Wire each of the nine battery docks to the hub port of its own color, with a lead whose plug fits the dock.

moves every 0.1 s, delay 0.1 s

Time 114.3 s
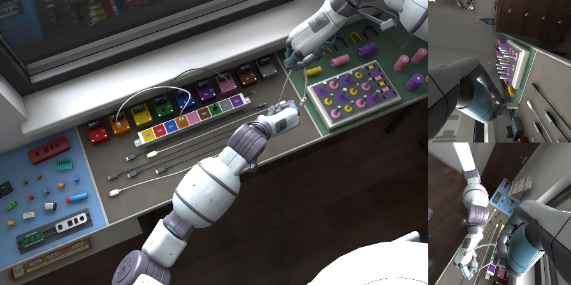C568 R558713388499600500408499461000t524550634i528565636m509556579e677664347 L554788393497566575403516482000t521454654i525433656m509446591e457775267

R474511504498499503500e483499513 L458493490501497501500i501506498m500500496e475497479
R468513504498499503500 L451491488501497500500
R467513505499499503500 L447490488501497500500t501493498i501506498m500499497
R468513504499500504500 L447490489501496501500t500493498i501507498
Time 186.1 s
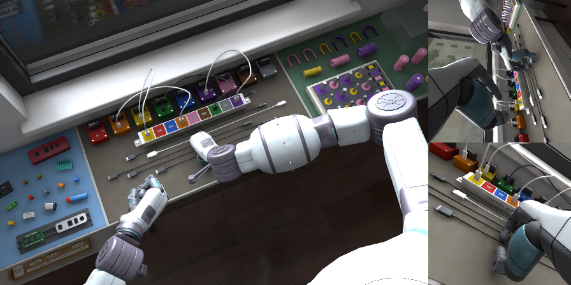C568 R493820366495600498462500593005t524540633i527576635m509555593e616734361 L455775327461566565423516438013t521466653i523418655m509446593e407736174

R500501500
R500503500
R500504500e498499501
R500500500
hold
Ri499500501
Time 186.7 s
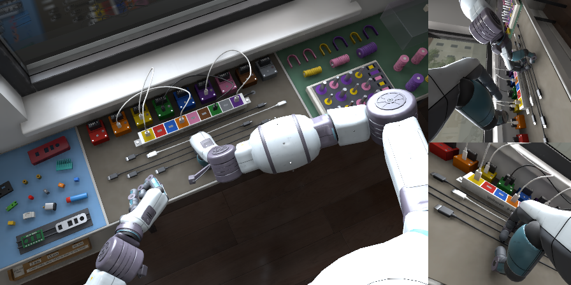C568 R493820366495600498462500593005t524540633i527576635m509555593e616733361 L455775326461566564423516438013t521466653i523418655m509446593e407736174

hold
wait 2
Rt500502500i500498500
R501501499t500505500i501495500
hold
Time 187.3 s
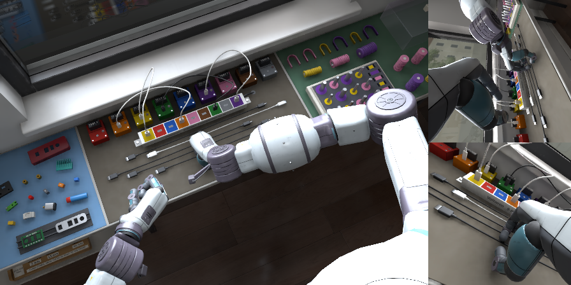C568 R493820366495600498462500593004t524541633i526576635m509555593e616733361 L455775327461566565423516438013t521466653i523418655m509446593e407736174

R501500498t500504500i501495500
Rt499503500i500495500
R500500499t499503500i500495500
Rt500503500i500495500
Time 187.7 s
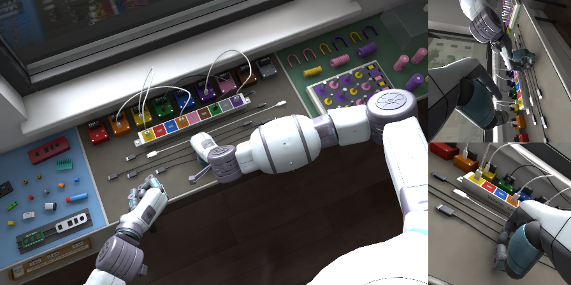C568 R493820366495600498462500593000t524546633i527570635m509555593e616733361 L455775327461566565423516438013t521466653i523418655m509446593e407736174

Rt500504500i500495500
Rt501504500i501495499
Rt500505500
Rt500502499i500499499
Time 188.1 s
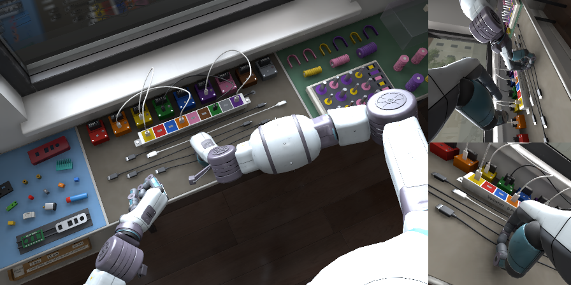C568 R493820366495600498462500593000t524549634i528565636m509555593e616733361 L455775327461566565423516438013t521466653i523418655m509446593e407736174

R500500499t501504497i501495497m500500499
R500498500t501508495i501491495m500499496
R503491501t502511493i502489493
R508482502500499500500m500500496
